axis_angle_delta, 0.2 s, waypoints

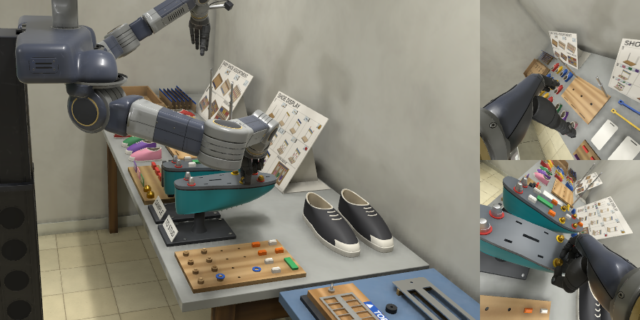R 500 -44 154, 1 5 -100, 21 98 5, 10, tips 18 29 107, 18 65 108, 6 43 74, -10 40 66, -22 39 60. L 540 558 430, -1 0 -100, -35 -94 0, 96, tips 15 12 123, 21 -106 124, 4 -106 125, -13 -107 122, -28 -104 102. Base. Camera -42 -1451 753, 33 88 -33, 94 -33 6

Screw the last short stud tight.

right position: -0.1 0.1 -0.1; rotation: -0.02 0.00 1.00 22.0; gripper: 1.0; thumb: 0.0 0.0 0.0; index: 0.0 -0.1 0.0; middle: 0.0 0.0 0.0; ring: 0.0 0.0 -0.1; little: 0.0 0.0 0.0
left position: 0.0 0.1 -0.1; rotation: -0.83 -0.31 -0.46 0.1
base: 0.0 0.0 0.0
